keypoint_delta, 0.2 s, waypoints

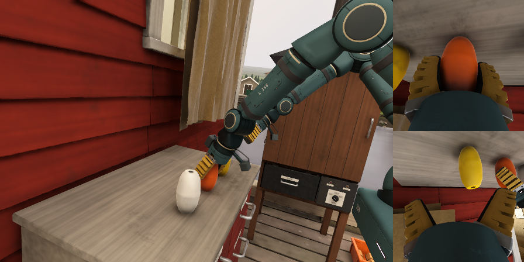R 194 188 879, -71 70 -9, 12 0 -99, 87. L 72 274 699, -31 90 29, -68 0 -73, 55. Camera 335, 3 21 98, 99 -13 0

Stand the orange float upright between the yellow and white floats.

R500500500 L501501500479499478519499521
